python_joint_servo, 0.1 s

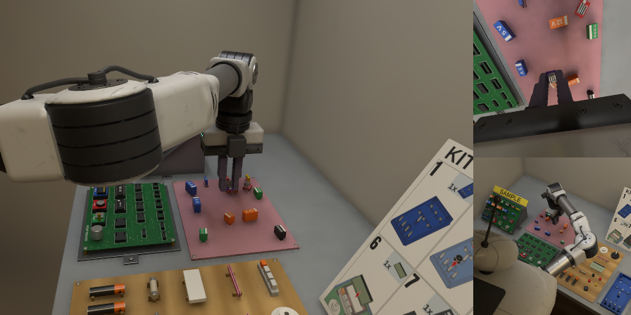R joints 37 101 -93 89 -80 87 -29, 798 73 921, 1 0 -100, 99 -17 1, 15. Torso joints 606. Camera 496 -552 1293, 41 81 -41, 91 -42 7
arm.servo_j([0.648, 1.758, -1.615, 1.550, -1.390, 1.525, -0.505])
arm.gripper.move(0.015)
torso.move(0.606)

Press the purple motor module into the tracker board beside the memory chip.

arm.servo_j([0.755, 1.768, -1.582, 1.795, -1.380, 1.515, -0.364])
arm.gripper.move(0.000)
